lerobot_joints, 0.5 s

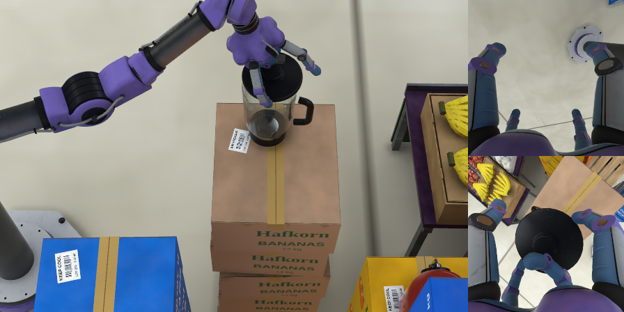R joints 81 5 40 39 -132 -105, 840 -371 1217, 27 -19 -94, -77 55 -33, 64, tips 0 -110 179, 80 0 181, 0 -26 114, -80 0 181. L joints -2 137 118 -71 81 -93, 444 406 1194, 0 0 -100, 0 -100 0, 195, tips 0 110 179, 110 0 179, 0 -110 179, -110 0 179. Camera 306 -1282 2646, 21 45 -87, 89 -45 -1
{"right_j1.pos": 81.0, "right_j2.pos": 5.1, "right_j3.pos": 40.2, "right_j4.pos": 38.9, "right_j5.pos": -131.6, "right_j6.pos": -105.1, "right_grip.pos": 33, "right_thumb_x.pos": 0.0, "right_thumb_y.pos": -109.8, "right_thumb_z.pos": 178.8, "right_index_x.pos": 79.8, "right_index_y.pos": 0.1, "right_index_z.pos": 181.2, "right_middle_x.pos": 0.0, "right_middle_y.pos": -25.8, "right_middle_z.pos": 113.5, "right_ring_x.pos": -79.7, "right_ring_y.pos": 0.1, "right_ring_z.pos": 181.2, "left_j1.pos": -1.8, "left_j2.pos": 136.8, "left_j3.pos": 118.0, "left_j4.pos": -70.5, "left_j5.pos": 80.8, "left_j6.pos": -92.8, "left_grip.pos": 100, "left_thumb_x.pos": 0.0, "left_thumb_y.pos": 109.8, "left_thumb_z.pos": 178.8, "left_index_x.pos": 109.9, "left_index_y.pos": 0.0, "left_index_z.pos": 178.8, "left_middle_x.pos": 0.0, "left_middle_y.pos": -109.9, "left_middle_z.pos": 178.8, "left_ring_x.pos": -109.9, "left_ring_y.pos": 0.0, "left_ring_z.pos": 178.8}

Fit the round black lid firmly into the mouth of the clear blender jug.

{"right_j1.pos": 80.8, "right_j2.pos": 4.5, "right_j3.pos": 40.6, "right_j4.pos": 39.4, "right_j5.pos": -132.5, "right_j6.pos": -104.1, "right_grip.pos": 33, "right_thumb_x.pos": 0.0, "right_thumb_y.pos": -109.6, "right_thumb_z.pos": 178.9, "right_index_x.pos": 67.0, "right_index_y.pos": 0.0, "right_index_z.pos": 181.2, "right_middle_x.pos": 0.0, "right_middle_y.pos": -25.7, "right_middle_z.pos": 113.7, "right_ring_x.pos": -66.9, "right_ring_y.pos": 0.0, "right_ring_z.pos": 181.2, "left_j1.pos": -1.8, "left_j2.pos": 136.7, "left_j3.pos": 118.0, "left_j4.pos": -70.6, "left_j5.pos": 80.8, "left_j6.pos": -92.7, "left_grip.pos": 100, "left_thumb_x.pos": 0.0, "left_thumb_y.pos": 109.8, "left_thumb_z.pos": 178.8, "left_index_x.pos": 109.9, "left_index_y.pos": 0.0, "left_index_z.pos": 178.8, "left_middle_x.pos": 0.0, "left_middle_y.pos": -109.9, "left_middle_z.pos": 178.8, "left_ring_x.pos": -109.9, "left_ring_y.pos": 0.0, "left_ring_z.pos": 178.8}
